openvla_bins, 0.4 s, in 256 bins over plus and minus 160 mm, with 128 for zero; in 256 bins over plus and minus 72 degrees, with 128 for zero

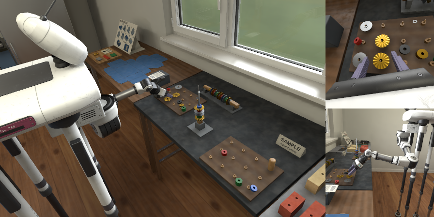R 28 -93 1566, 57 21 80, 73 33 -60, 64. Base. Camera 902, -13 -80 -58

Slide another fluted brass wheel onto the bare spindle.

132 142 140 128 128 128 148 128 128 128
